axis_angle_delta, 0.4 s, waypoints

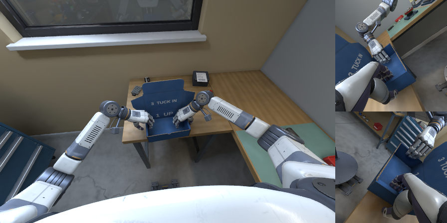R 492 -152 881, 1 -8 -100, -7 99 -8, 62, tips 15 9 124, 21 87 125, 4 84 125, -13 85 121, -28 87 109. L 471 72 926, 1 -13 -99, -7 99 -13, 28, tips 15 -25 124, 21 -68 125, 4 -68 125, -12 -69 122, -27 -71 109. Base. Head -7 52. Camera 122 -8 1503, 61 -7 -79, -12 -99 0

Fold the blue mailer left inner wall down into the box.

right position: -0.1 -0.3 -0.9; rotation: -0.97 0.14 -0.17 1.4; gripper: 6.2; thumb: 0.0 0.0 0.0; index: 0.0 -0.3 0.0; middle: -0.1 0.3 0.1; ring: 0.0 0.0 0.0; little: 0.0 0.0 0.0
left position: -0.6 1.2 2.7; rotation: 0.67 0.19 0.72 10.4; gripper: 2.8; thumb: 0.0 0.1 0.1; index: 0.0 0.0 0.0; middle: 0.0 0.0 0.0; ring: 0.0 0.0 0.0; little: 0.0 -0.1 0.0
base: 0.0 0.0 0.0
head: -0.3 -0.6
